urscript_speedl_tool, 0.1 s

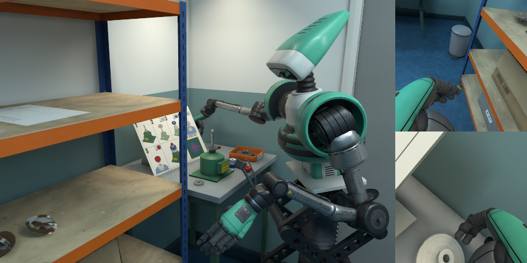R -8 490 1911, 0 100 0, -88 0 47, 44, tips 15 17 124, 24 76 125, 6 76 125, -10 41 66, -21 39 60. L 40 494 826, -54 71 45, 50 -16 85, 96, tips 15 12 123, 21 -106 124, 4 -106 125, -13 -107 122, -28 -104 102. Base. Camera 569, 0 24 97, 100 0 0

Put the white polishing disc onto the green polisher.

speedl(in_tool([-0.008, 0.002, 0.106, 0.00, 0.00, 0.00]), a=5) # right
rq_move(137) # right
set_thumb([0.000, 0.000, 0.000]) # right
set_index([0.000, 0.000, 0.000]) # right
set_middle([0.000, 0.000, 0.000]) # right
set_ring([0.000, 0.000, 0.000]) # right
set_little([0.000, 0.000, 0.000]) # right
speedl(in_tool([0.000, 0.000, 0.000, 0.00, 0.00, 0.00]), a=5) # left
rq_move(0) # left
set_thumb([0.000, 0.000, 0.000]) # left
set_index([0.000, 0.000, 0.000]) # left
set_middle([0.000, 0.000, 0.000]) # left
set_ring([0.000, 0.000, 0.000]) # left
set_little([0.000, 0.000, 0.000]) # left
set_base([0.000, 0.000, 0.00])
